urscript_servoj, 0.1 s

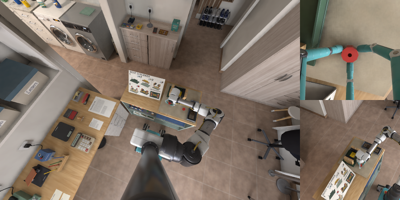R joints 69 32 -104 106 64 -72 -89, 494 -74 32, 1 0 -100, -98 19 -1, 34, tips 0 -24 199, 20 12 199, -20 11 199. Torso joints 506. Base. Camera 29 12 1185, 34 13 -93, 34 -94 0
servoj([1.2106, 0.5655, -1.8181, 1.8514, 1.1254, -1.2549, -1.5549])
rq_move(206)
set_thumb([0.000, -0.024, 0.199])
set_index([0.020, 0.012, 0.199])
set_middle([-0.020, 0.011, 0.199])
set_torso([0.506])
set_base([0.000, 0.000, 0.0000])

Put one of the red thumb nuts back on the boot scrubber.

rq_move(232)
set_thumb([0.000, -0.012, 0.195])
set_index([0.003, 0.002, 0.193])
set_middle([-0.003, 0.001, 0.193])
set_base([0.000, 0.000, 0.0002])
